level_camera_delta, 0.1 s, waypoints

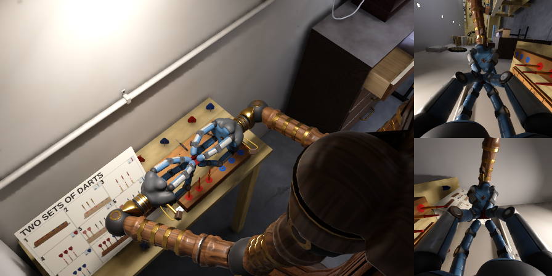R 13 1201 701, -73 -1 -68, -52 -64 56, 22, tips 0 -21 179, 20 0 179, 0 21 179, -21 0 179. L -19 1201 671, 71 0 70, 53 66 -54, 5, tips 0 13 179, 12 0 179, 0 -12 179, -12 1 179. Base. Camera 1431, 3 84 54, 100 -3 0

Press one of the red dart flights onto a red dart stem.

R501499500500499500491t500505500i494500500m500494500r505500500 L500500500500500500495t500495498i493500496m500509495r508499496 B500500500
